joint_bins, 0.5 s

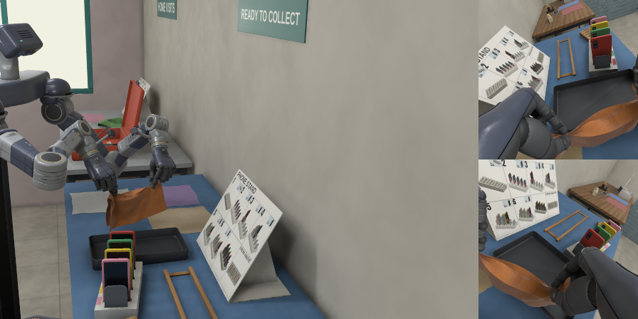R joints 17 78 -88 117 42 -115 135, 423 -47 186, 19 21 -96, 75 -66 0, 0, tips 14 40 123, 17 53 124, 7 45 63, -10 43 55, -22 42 50. L joints 12 47 -22 85 48 -97 -9, 532 62 186, -19 -21 -96, -75 67 0, 1, tips 16 -29 124, 18 -44 123, 6 -45 63, -10 -43 55, -22 -42 51. Torso joints 582. Base. Camera 1176 -1644 820, -19 94 -28, 98 21 4

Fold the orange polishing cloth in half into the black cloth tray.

133 149 114 121 156 128 172 0 128 128 128 128 128 128 128 128 128 128 128 128 128 128 128 101 159 124 68 146 142 93 0 129 118 123 130 137 122 128 128 128 128 128 128 128 128 128 128 128 128 128
